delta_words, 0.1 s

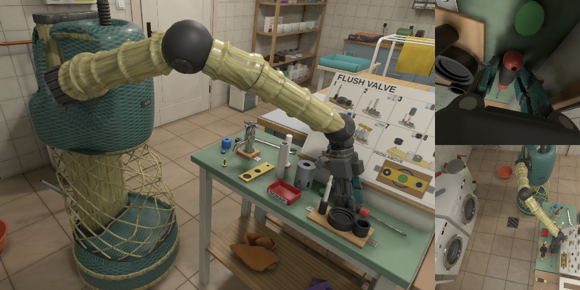R 422 560 688, 27 92 -28, 72 0 70, 42. Camera 587, 2 48 88, 100 -3 0

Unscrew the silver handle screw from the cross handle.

R up 26 cw 1
